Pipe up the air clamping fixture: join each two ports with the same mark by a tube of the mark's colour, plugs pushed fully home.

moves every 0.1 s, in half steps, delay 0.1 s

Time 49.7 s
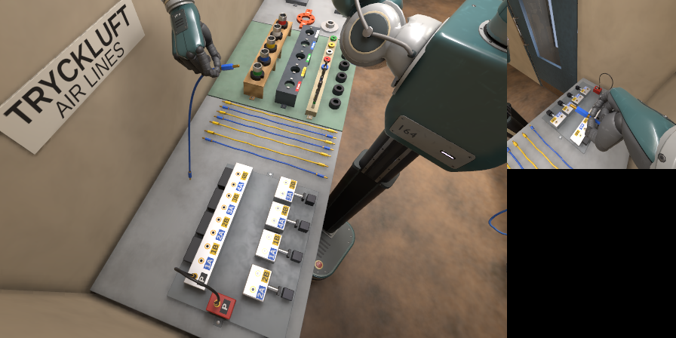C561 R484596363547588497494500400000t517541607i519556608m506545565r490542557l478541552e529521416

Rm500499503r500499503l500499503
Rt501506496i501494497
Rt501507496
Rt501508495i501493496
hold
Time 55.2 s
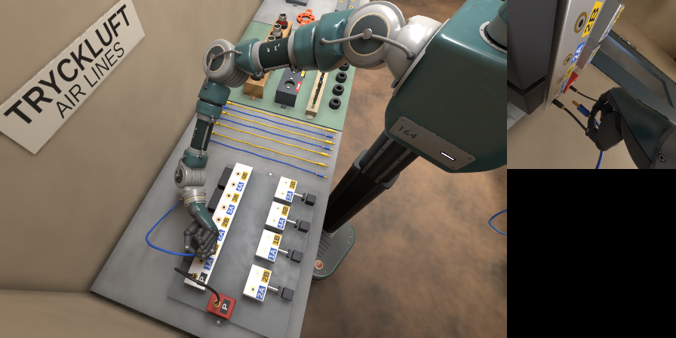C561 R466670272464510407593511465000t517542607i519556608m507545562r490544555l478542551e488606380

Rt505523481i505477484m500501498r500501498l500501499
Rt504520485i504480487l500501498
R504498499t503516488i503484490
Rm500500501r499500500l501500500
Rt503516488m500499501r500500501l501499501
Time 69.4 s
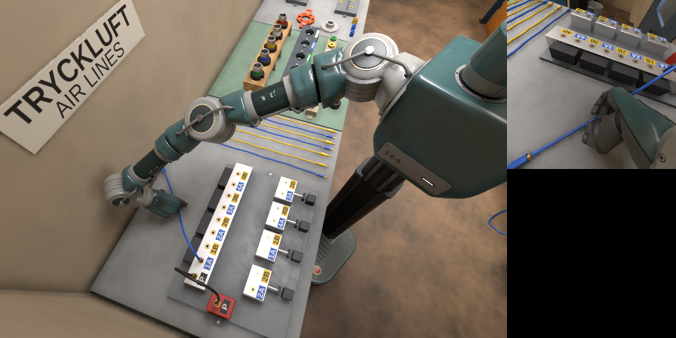C561 R436701326492591541591524465007t517531607i518563608m506544574r491541566l479539559e481612339

R510496486500492500500 B512510480
R510498484500492500500 B512510479
R510498486500492500500 B512510478
R510496484500492500500 B513510478
R510496484500492500500 B513511477
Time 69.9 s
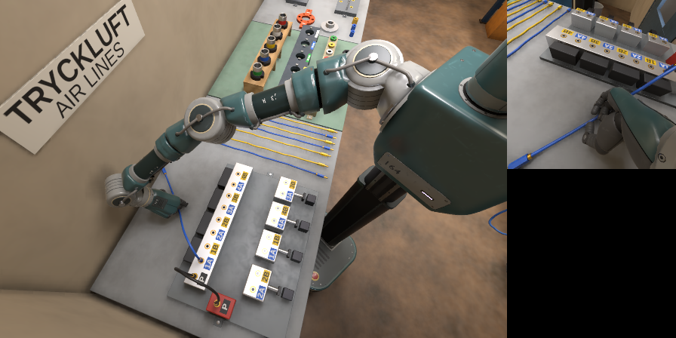C561 R437701326492591541591524465007t517531607i518563608m506544574r491541566l479539559e481612339

R510496482500490500500 B514512476
R510498482500490500500 B513512476
R512496482500490502500 B514511476
R512498482500492502500 B514511476
R508496485500492500500 B514511476
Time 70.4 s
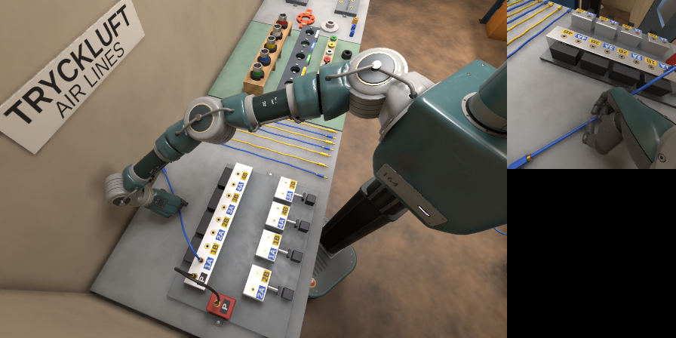C561 R437701326492591541591524465007t517531607i518563608m506544574r491541566l479539559e481611339

R508498483500490500500 B513512476
R509498481500490500500 B513511477
R510498484500492500500 B514511477
R510498482500492500500 B513511478
R508498485500492500500 B513511478
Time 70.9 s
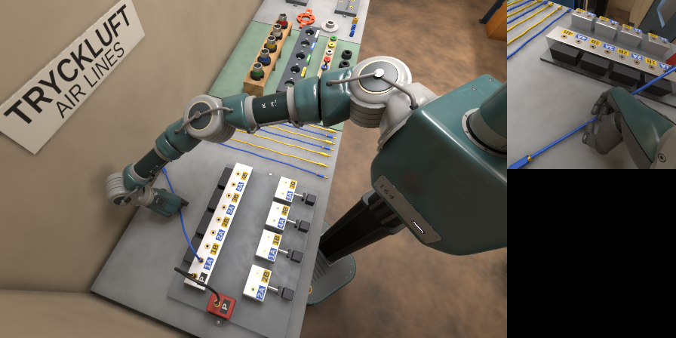C561 R437701327492591542590524465007t517531607i518563608m506544574r491541566l479539559e481610339

R508496483500492500500 B512510479
R508496485498492500500 B512509480
R508498485500492500500 B510509481
R509498489500492500500 B510508482
R508498487500494500500 B509508483
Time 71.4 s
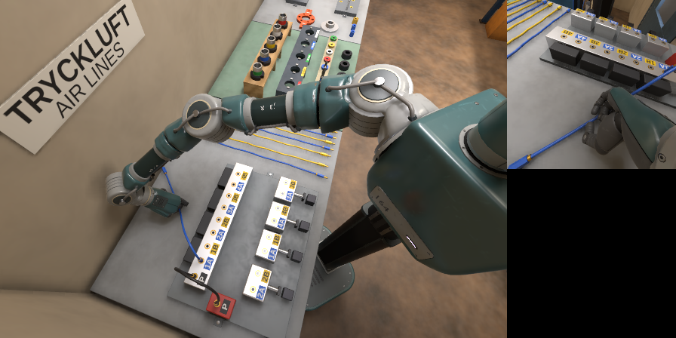C561 R437701327492591541590524464007t517531607i518563608m506544574r491541566l479539559e481610339

R507498489500494502500 B509507485
R505498489500494502500 B508507486
R507496491500496500500 B507506488
R507498493500496500500 B506506489
R507498493500496500500 B505505491
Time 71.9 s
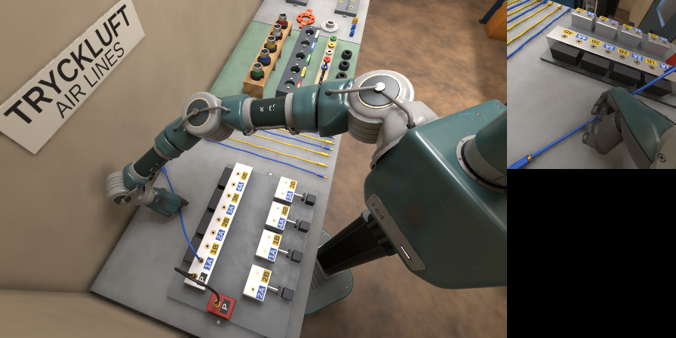C561 R437701327492591541590524464007t517531607i518563608m506544574r491541566l479539559e481609339

R505498493 B505504492
R503498494500498500500 B504502494
R503498495 B502501496
B501501498
hold
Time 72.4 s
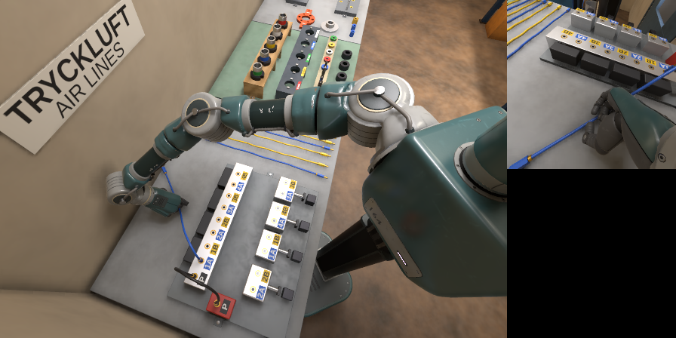C561 R437701327492591541590524464007t517531607i518563608m506544574r491541566l479539559e480609339

hold
hold
hold
hold
hold
Re506514499
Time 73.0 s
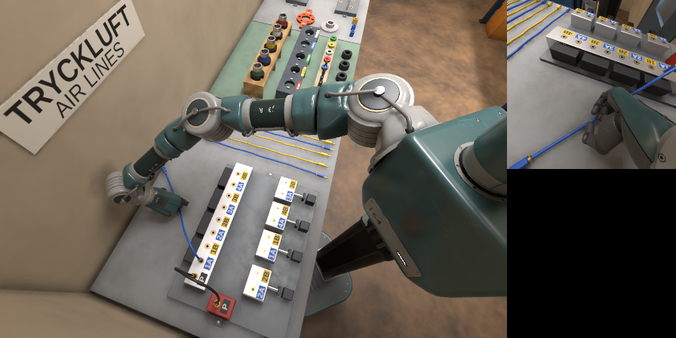C561 R437701327492591541590524464007t517531607i518563608m506544574r491541566l479539559e480609339

Re510524501
Re510526503
Re510524501
Re510524499
Re512524496
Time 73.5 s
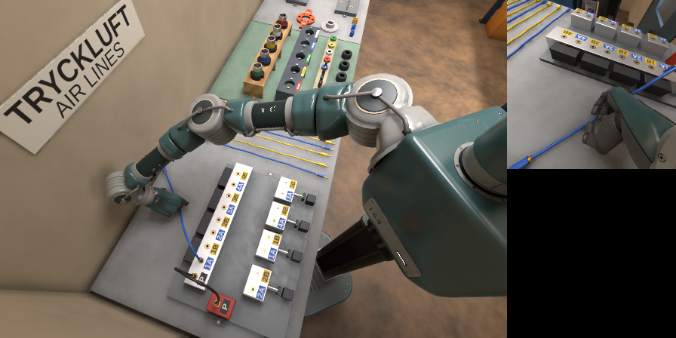C561 R437701327492591541590524464007t517531607i518563608m506544574r491541566l479539559e482613340

Re509524495
hold
hold
hold
hold
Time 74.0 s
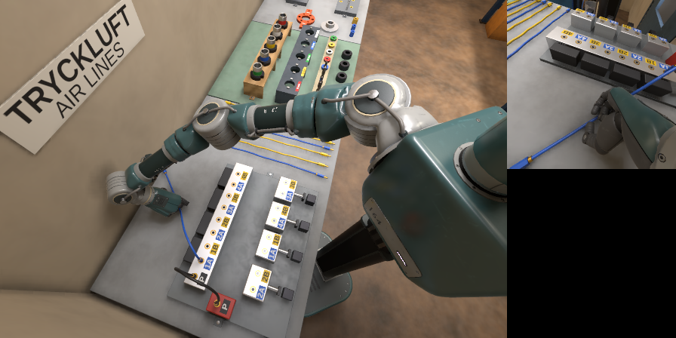C561 R438701327492591541590524464007t517531607i518563608m506544574r491541566l479539559e485617341

R508496501500502500500
R519492503498504498500
R536486511495510493500
R553480519490514487500
R575474528483522480500
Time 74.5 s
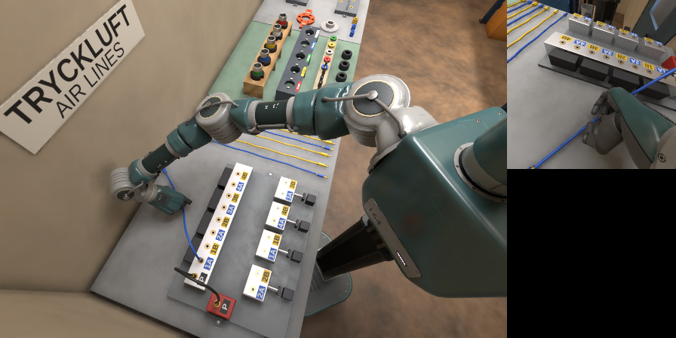C561 R442699329497592539589520459007t517531607i518563608m506544574r491541566l479539559e486617345

R590470536476526473500
R599466543471530466500
R601464546464532463500
R600464549460536463500
R600466549459536465500
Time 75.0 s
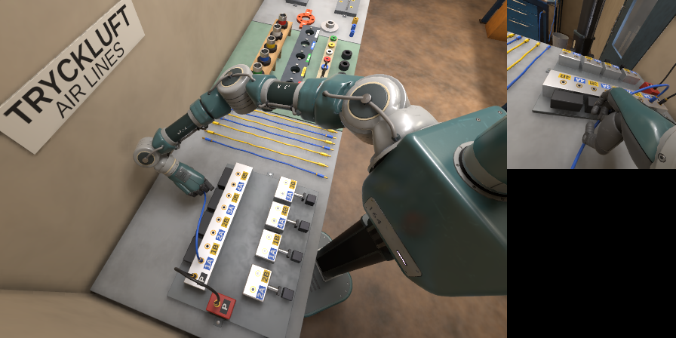C561 R466691338528595513577485438007t517531607i518563608m506544574r491541566l479539559e497615368

R604468550459538467500
R608470553460538473500
R615472557461542481500
R621476556466544487500
R627480557477546495500
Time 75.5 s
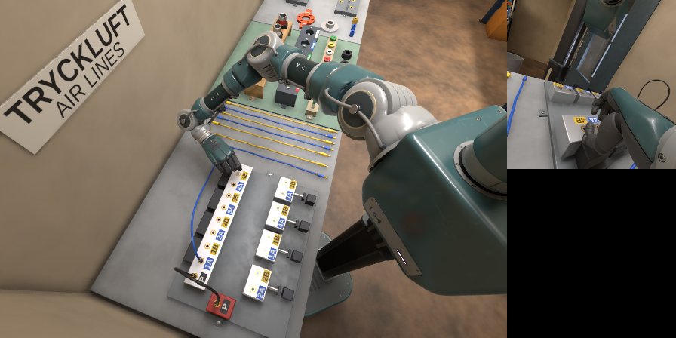C561 R491684348545584472550450429007t517531607i518563608m506544574r491541566l479539559e516606389

R629484555488546502500
R631484552501546508500
R630484550514546512500
R628482549526546514500
R625484545534544515500
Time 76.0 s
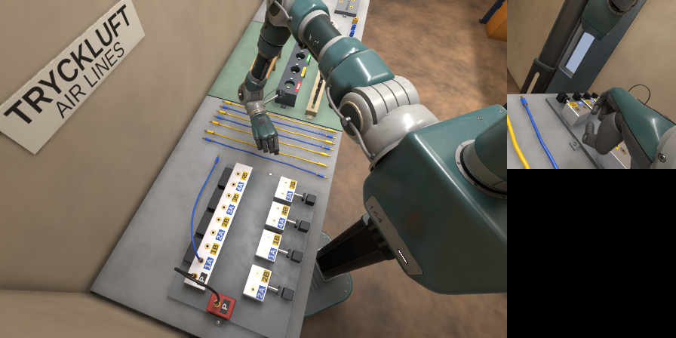C561 R526679363523585452518448417007t517531607i518563608m506544574r491541566l479539559e526577398

R621484542542542512500
R617484540546540510500e511444492
R610486537543536506500
R602488534539534505500
R589490532533530501500
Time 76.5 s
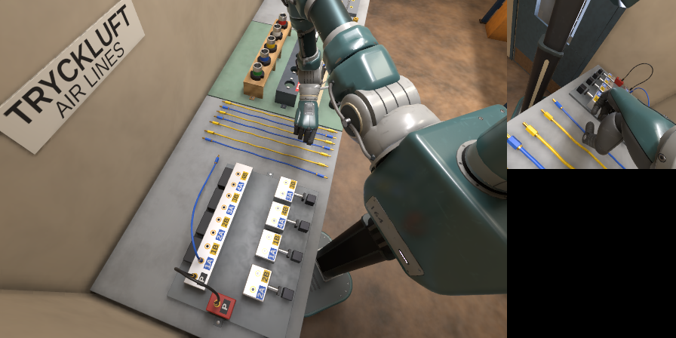C561 R553676374503598479490479403007t517531607i518563608m506544574r491541566l479539559e528558396

R576490526526524500500
R557494518518518499500
R540496513510512501500
R523498509506508501500
R514498502
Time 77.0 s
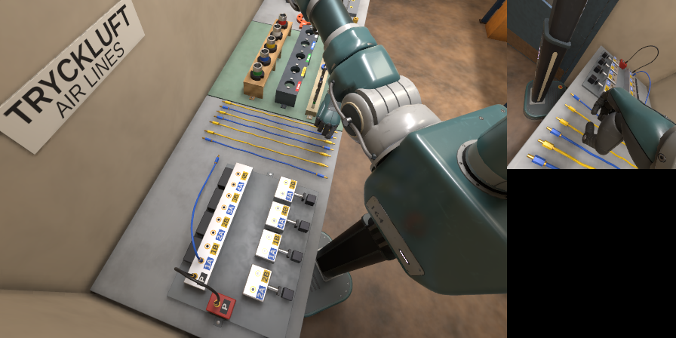C561 R571675382500600499470499405007t517531607i518563608m506544574r491541566l479539559e530560397

R506498499500502500500
hold
R500500498
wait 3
R497500496
R495500497
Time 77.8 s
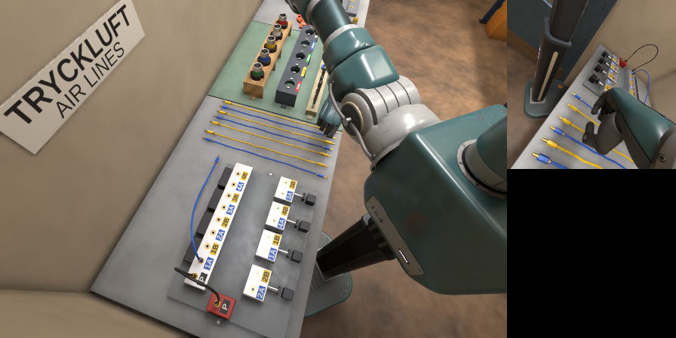C561 R572675382500600500469500405007t517531607i518563608m506544574r491541566l479539559e530562398

R495500497
hold
hold
R494500497500498500500
R483502494500492500500
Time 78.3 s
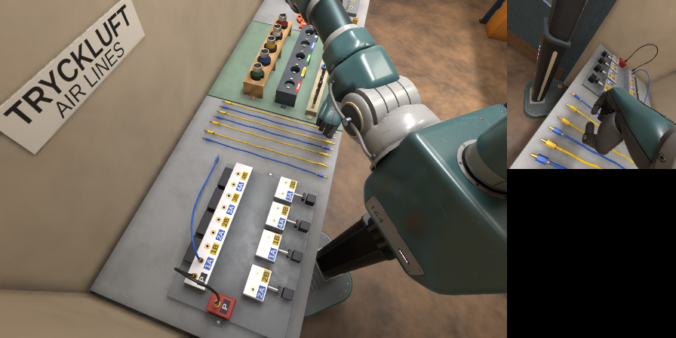C561 R572675382500600500469500405007t517531607i518563608m506544574r491541566l479539559e530561398

R464506491496484501500
R444508488490476501500
R421512487482464501500
R405516483478456499500
R393520483475452497500
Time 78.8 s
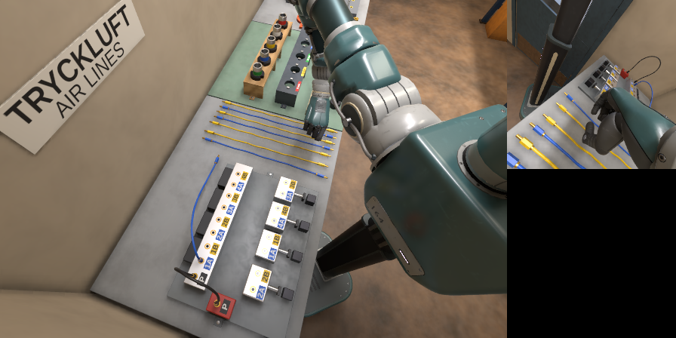C561 R558677379500600490490490401007t517531607i518563608m506544574r491541566l479539559e529557396

R386520480473450496500
R384520478475448491500
R381520474479446491500
R377522473487444492500
R377522471493444493500
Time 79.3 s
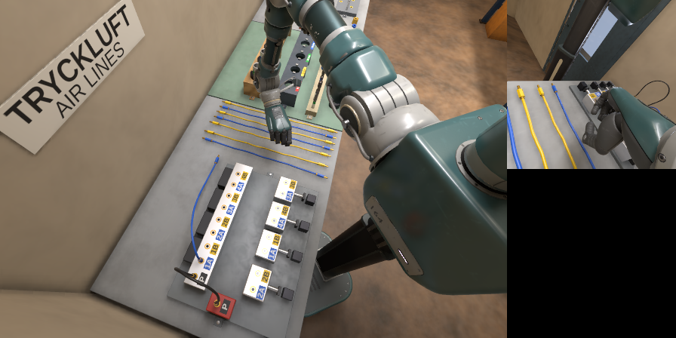C561 R529682374515595472533469411007t517531607i518563608m506544574r491541566l479539559e524564396

R377520471504444497500
R379520471511444505500
R383518470518446512500
R389518471523448517500
R393518471523448523500
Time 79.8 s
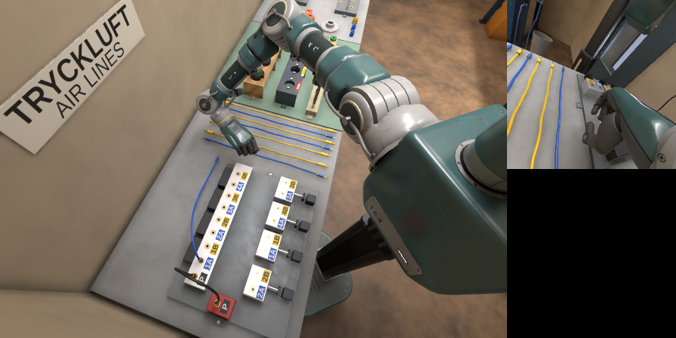C561 R498687368524597489572475435007t517531607i518563608m506544574r491541566l479539559e525590397

R395518470522450525500
R403522473518454526500
R416526475514458524500
R435532481511464519500
R452534487506472513500
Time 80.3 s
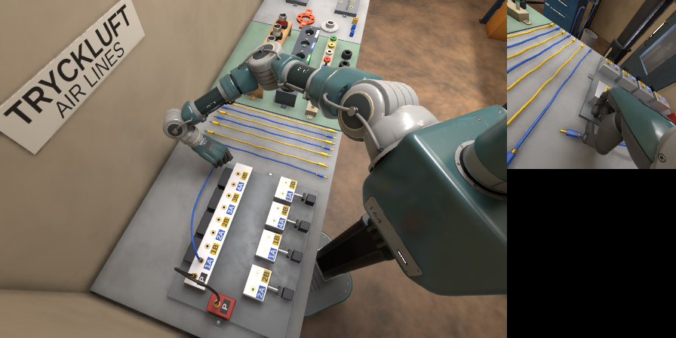C561 R474692363506599509593498464007t517531607i518563608m506544574r491541566l479539559e516611386

R468532490503482508500
R481526495503488504500
R489518495503492504500
R495510497
R500504498
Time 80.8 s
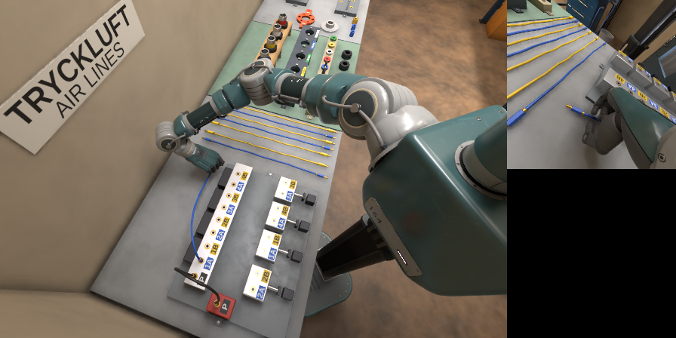C561 R465700361497599513598506479007t517531607i518563608m506544574r491541566l479539559e510618379

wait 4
R504498499
R506498501
hold
hold
R504498497
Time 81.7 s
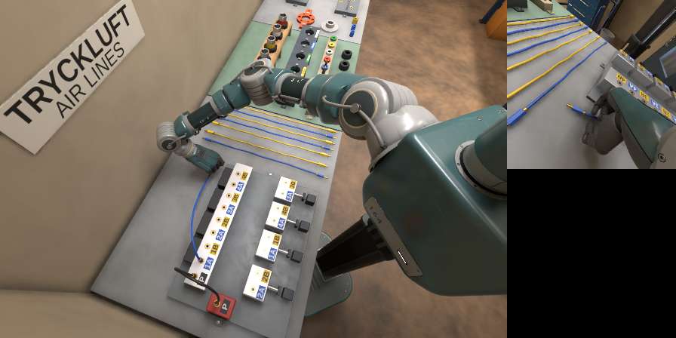C561 R465701361497599513598506479007t517531607i518563608m506544574r491541566l479539559e511618379

hold
hold
R506502501
R510506503502500500500
R515512504506500499500
R515518504506500499500
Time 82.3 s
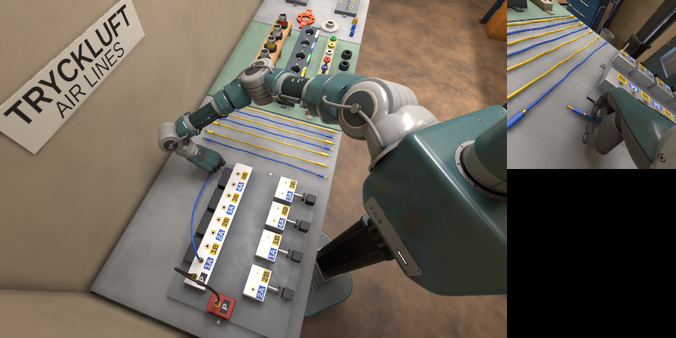C561 R466702362497599514598506479007t517531607i518563608m506544574r491541566l479539559e511618379

R512518502504500499500
R508516501
R506512499
R504508497
hold
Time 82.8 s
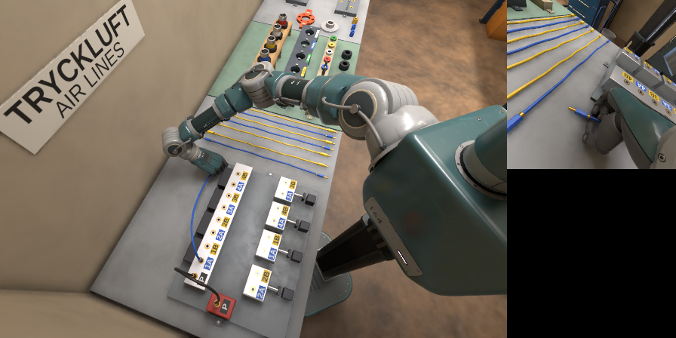C561 R468706362498599517598506479007t517531607i518563608m506544574r491541566l479539559e511620378

hold
hold
Rt500504500i501495500
hold
Ri501494500
Rt500502500i500494500
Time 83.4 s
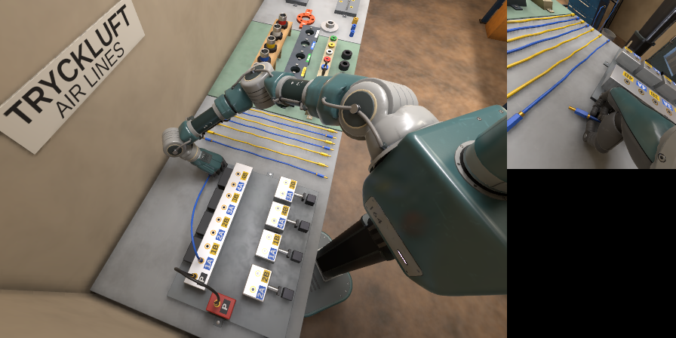C561 R468706362498599517598506479001t518535607i519559608m506544574r491541566l479539559e511620378

Ri500494500
Rt500502499i501494499
Rt500503499i501494498
Rt500504499i501494498
Rt500501499i500497498
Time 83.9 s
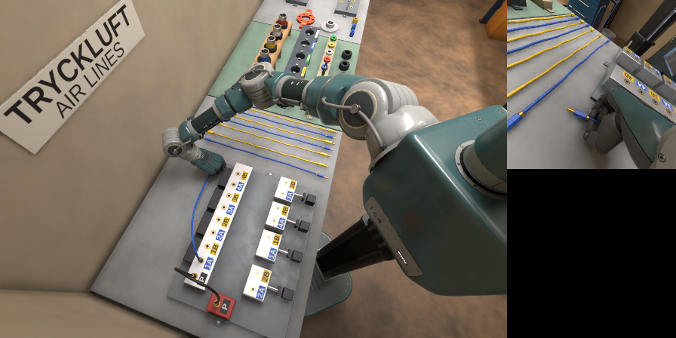C561 R468706362498599517598506479000t518535607i519553609m506544574r491541566l479539559e511620378

Rt500506497i501493496m500500498r500500498l500501499
Rt501510494i502490493m500500497r499500497l500500497
Rt501511494i502489493m500500497l501500497
R504496499m500500497r500500497l501500497
R504488499t500508496i501492495m500500497r500500497
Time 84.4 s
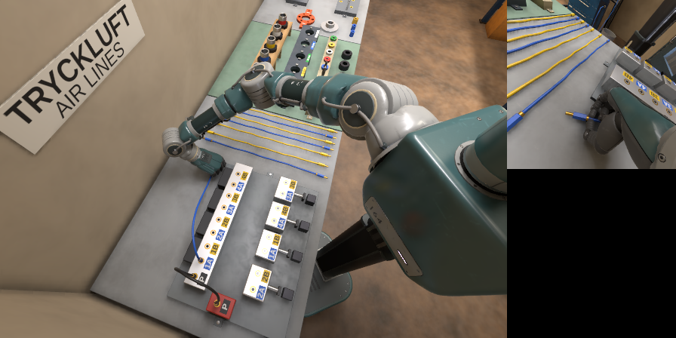C561 R468706362498599517598506479000t518536606i520552608m507544571r490541563l479539557e511620378

R502476500t500505498i500495497m500500497l500500498
R502464500m500500497r500500497l500500498
R502462500m500500497l500501498
R504468497m500500497r500501497
R504480497l500501499
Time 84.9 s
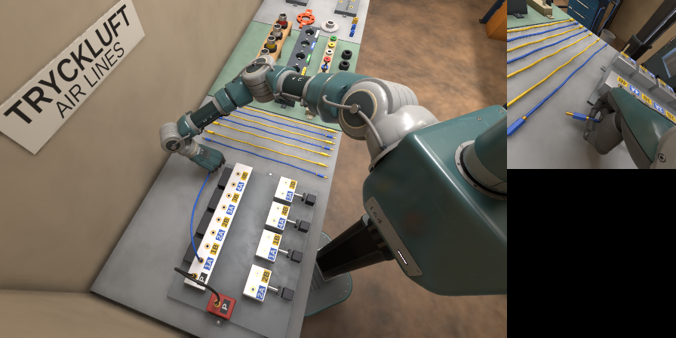C561 R468699362497599517598506480000t518536607i519552609m507544566r490540559l479540553e512617381

R502490500m500501498l500501499
R502496500r500501499
hold
Rr500501499
R504494499
R504482499e496482499
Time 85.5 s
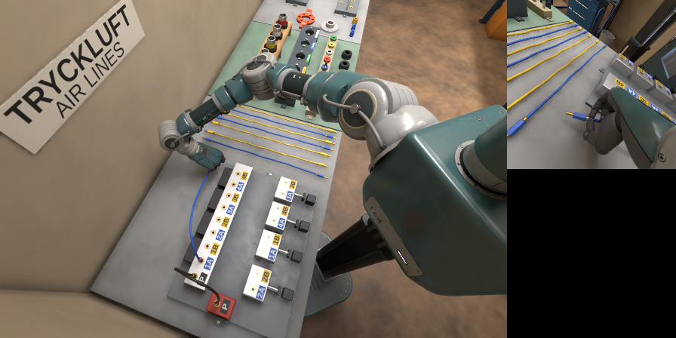C561 R468698362498599517598506479000t518536607i519552609m507545564r490542557l478541552e512616381

R502466498e495464497
R502450498e495452497
R504444497e498450500
R504444499l500501500e498452500
R502454500t500506497i501494496e497456496
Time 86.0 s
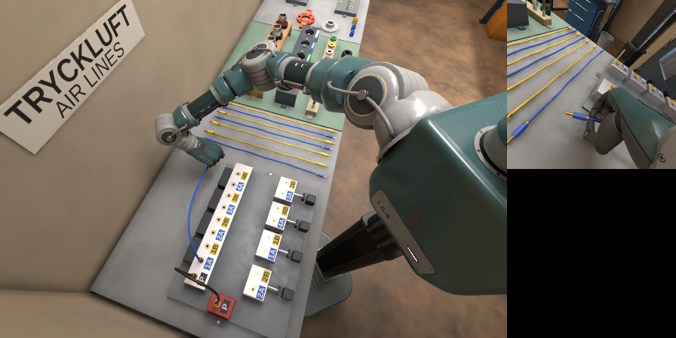C561 R468688362498599517598506480000t518536607i519552609m507545564r490542557l478541552e512606382

R502470498m500500499r499501499l500501499e497468494
hold
hold
hold
hold
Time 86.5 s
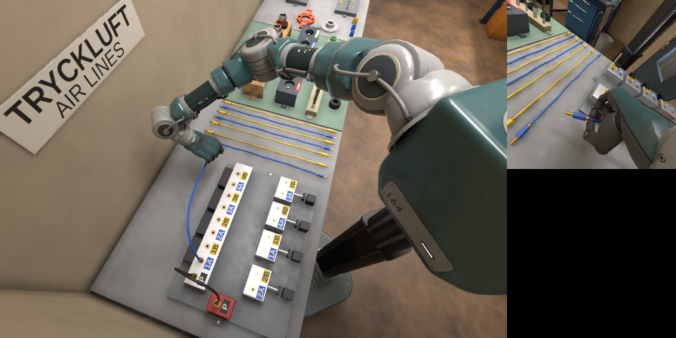C561 R468682362498599517598506479000t518536607i519552609m507545563r490543556l478542551e512600381

R504496499
R504494497t500508496i501492495m500500501r500500501l501499501
R507490495498502500500t501514492i502487491
R512482488494506503500t502518489i504483487
R522468481487514506500i504483488
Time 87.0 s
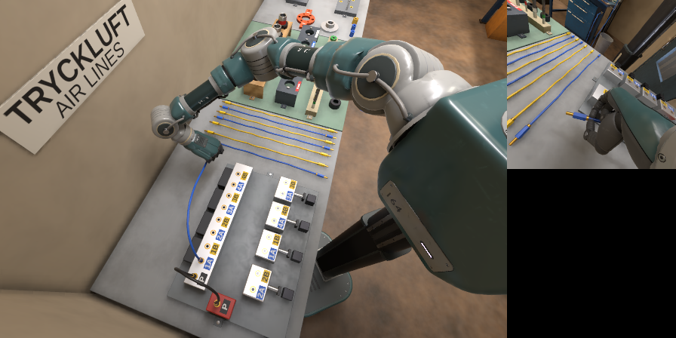C561 R468681362498599516598506479000t518536606i519552608m507545563r490543557l478541552e512599382

R534458467479520511500t501516491i503485489m500500499r500500499l500500499
R548450453474528518500t502518489i504483487
R560454439473534524500t503521487i505481485
R567464430472538530500t503521486i505480484
R570480422472540534500t503522486m500500501l500500501
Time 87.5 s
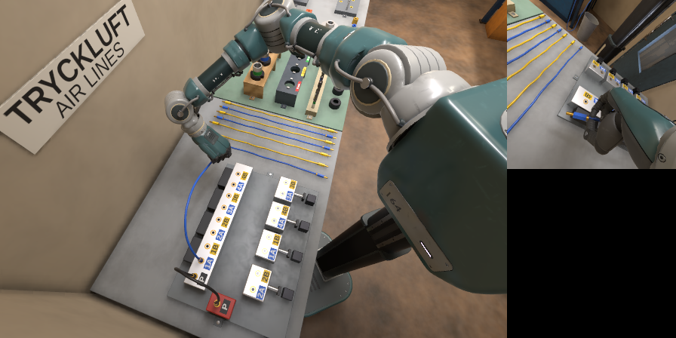C561 R477672352487599501590513459000t518536606i519552608m507545563r490543556l478541551e521583394

R569492418473540538500t503522485r500500501
R568498420473536538500t503523485i505479483m500500502l501500501
R558500435476530532500t503523484
R544502451480522527500i505478482r500500501l501500501
R535504459481518523500t503524483
